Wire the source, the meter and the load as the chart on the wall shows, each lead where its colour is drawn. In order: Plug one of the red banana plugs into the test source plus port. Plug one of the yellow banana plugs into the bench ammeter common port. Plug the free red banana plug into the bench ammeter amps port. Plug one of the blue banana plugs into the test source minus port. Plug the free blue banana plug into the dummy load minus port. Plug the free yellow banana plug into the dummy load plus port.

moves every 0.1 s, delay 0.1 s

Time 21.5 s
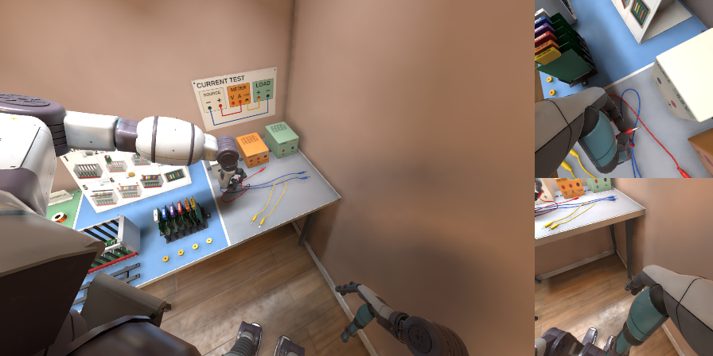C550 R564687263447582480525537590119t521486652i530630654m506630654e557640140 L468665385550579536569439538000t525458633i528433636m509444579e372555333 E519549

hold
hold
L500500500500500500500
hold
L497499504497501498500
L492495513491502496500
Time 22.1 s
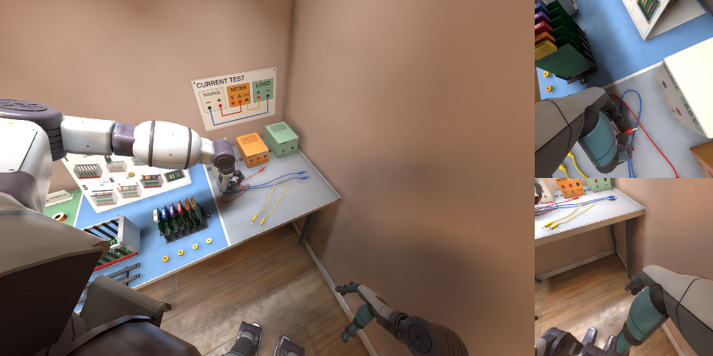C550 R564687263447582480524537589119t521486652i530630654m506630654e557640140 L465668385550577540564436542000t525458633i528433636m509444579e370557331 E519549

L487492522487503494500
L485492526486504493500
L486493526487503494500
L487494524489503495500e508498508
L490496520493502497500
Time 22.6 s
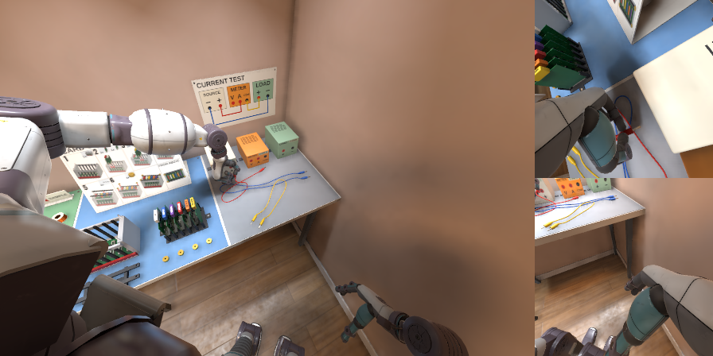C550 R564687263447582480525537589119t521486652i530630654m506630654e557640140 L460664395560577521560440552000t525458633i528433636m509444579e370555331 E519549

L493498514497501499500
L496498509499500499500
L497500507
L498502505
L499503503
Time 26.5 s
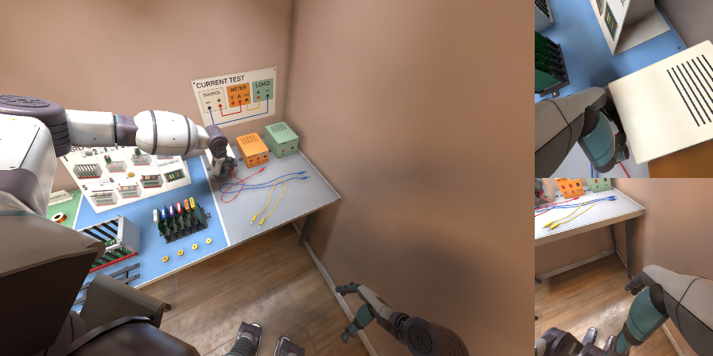C550 R564687262447582480524537590119t521486652i530630654m506630654e557640140 L454668408551576540565436541000t521456633i527433637m509444578e371555333 E519549

L503500494503500502500t501497499i501504498
L505500491507499504500t499500500i500499500e501497500
L508500488511498505500
L510499488513498505500t498500499i500499500
L507501492508498504500t499502500i499499500
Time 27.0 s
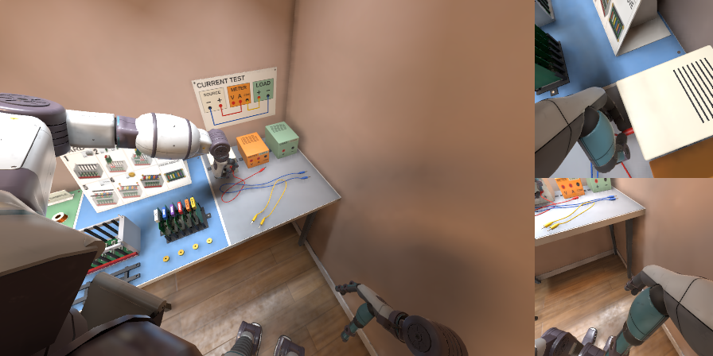C550 R564687263447582480525537589119t521486652i530630654m506630654e557640140 L455668406547575546567435537000t522457633i527432637m509444578e372555333 E519549

L503499498t499504500i499497500
L501500500501500500500t501506500i499491499m500501504
Lt502508501i498487498m500501507
Lt503505500i499487498m500500507
Li500496499m500500508
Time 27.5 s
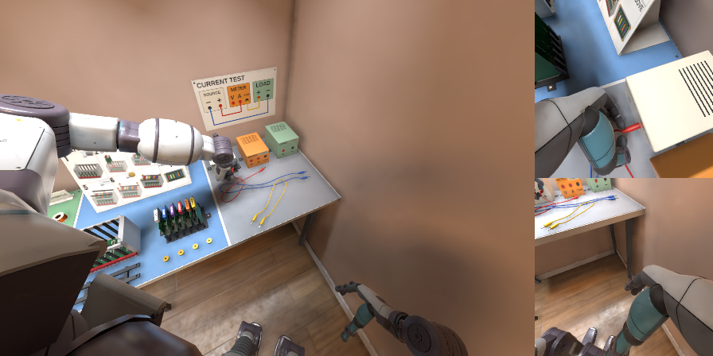C550 R564687263447582480524537589119t521486652i530630654m506630654e557640140 L457668404543572554569435531009t521463633i526423636m509446582e372556333 E519549

L500497495t502499500i500502500m500500507
L500493487t501498500m500500506
L503488475
L507485463499499500500m500500502
L512485458498492502500e500496501
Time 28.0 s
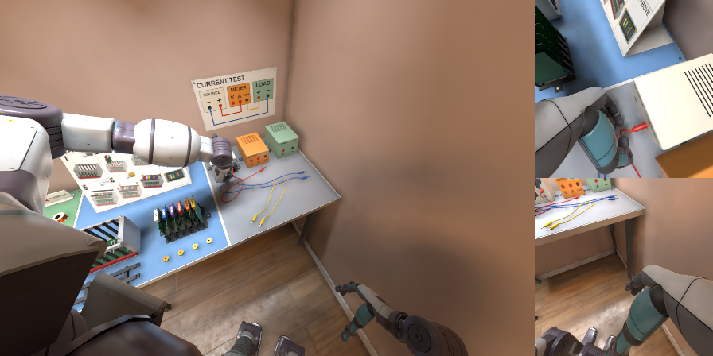C550 R564687263447582480524537589119t521486652i530630654m506630654e557640140 L458665398543572555569435531011t524464633i526420635m509445592e369555331 E519549

L517487461495481504500e517498515
L520490467492472506500
L521493473491469506500
L520496476490469505500
L519497478489469504500e533506521
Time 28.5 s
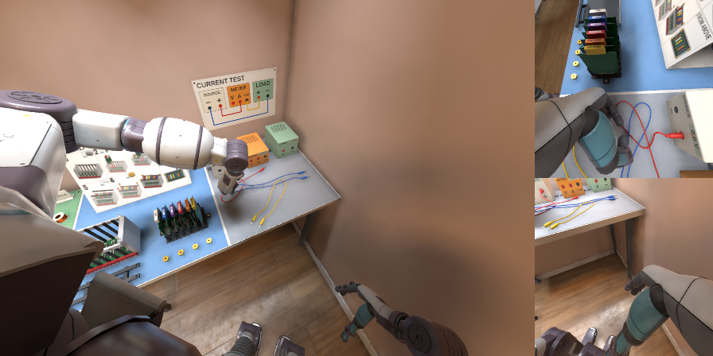C550 R564687263447582480524537589119t521486652i530630654m506630654e557640140 L465659378517579558556444561010t524463633i526420635m509446593e377556338 E519549

L519497479489468503500
L519498480489468502500
L519501481488469500500
L519502483488469499500
L518502485489468498500e506509502
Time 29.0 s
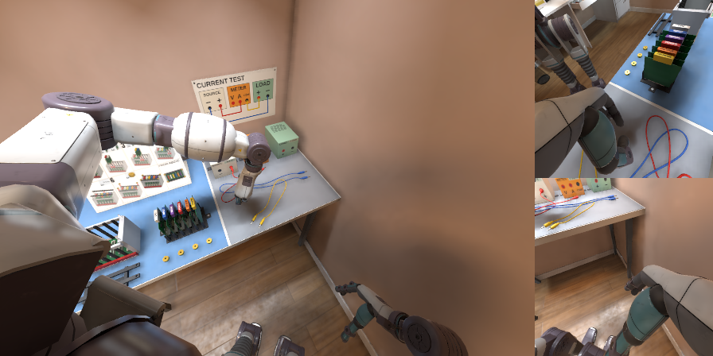C550 R564687263447582480524537589119t521486652i530630654m506630654e557640140 L473658366483590541513461591010t524463633i526420635m509446593e391560345 E519549

L516503486489468496500e499508499
L515504487490469495500
L513505488491469494500
L512505490491468492500
L510507491492468491500
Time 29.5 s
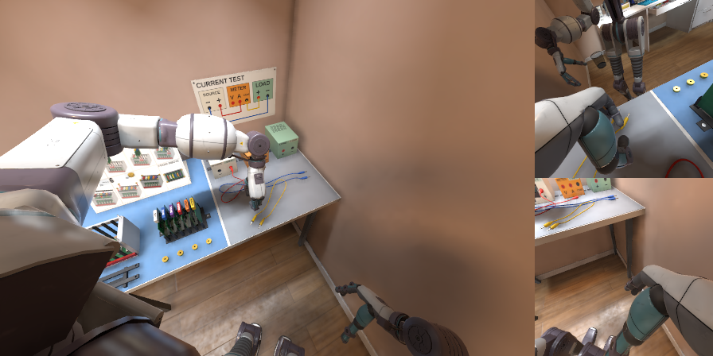C550 R564687262447582480524537589119t521486652i530630654m506630654e557640140 L482660357474596510457479588010t524463633i526420635m509446593e390565344 E519549

L508508493494470491500
L506509494495472491500
L505510495496477492500
L504513496497484494500
L503511498499491496500
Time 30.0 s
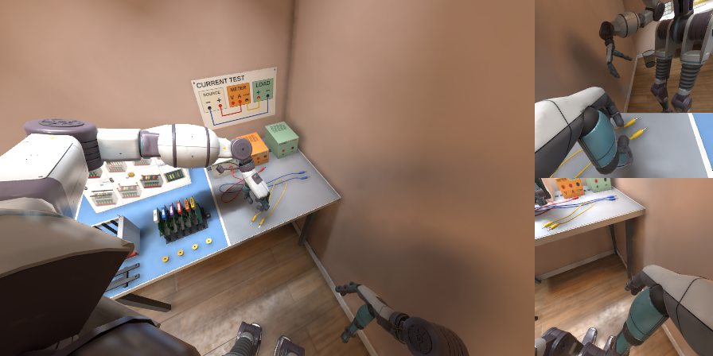C550 R564687262447582480525537590119t521486652i530630654m506630654e557640140 L487664352489599489417497555010t524463633i526420635m509446593e378570335 E519549

L502506499
hold
hold
hold
L494506498503496506500
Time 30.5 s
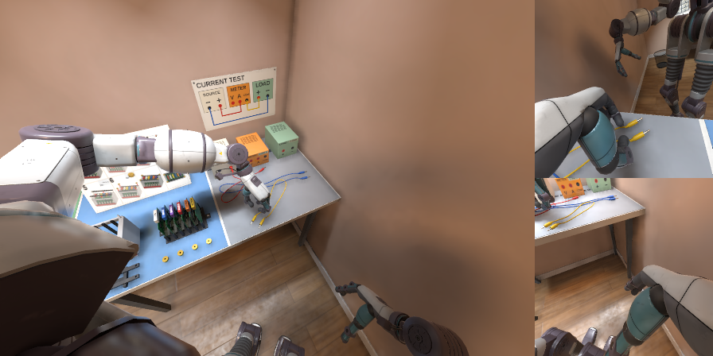C550 R564687262447582480524537589119t521486652i530630654m506630654e557640140 L488667351493599487413500549010t524463633i526420635m509446593e376572333 E519549

L489511496506492513500e499489502
L486513495507491515500e501489503
L488512496507491515500e503492504
L493513496506495514500
L500510499506499512500
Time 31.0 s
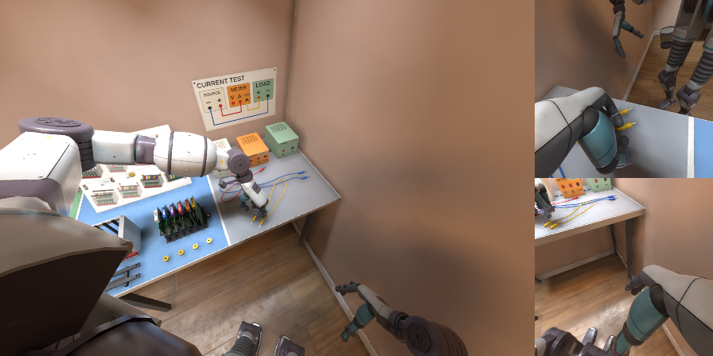C550 R564687263447582480524537589119t521486652i530630654m506630654e557640140 L481673350471596494410475535010t524463633i526420635m509446593e377569334 E519549

L506507499503500507500
L509505497501500501500
L508507496497500492500
L505510497493500483500
L502511498491500478500
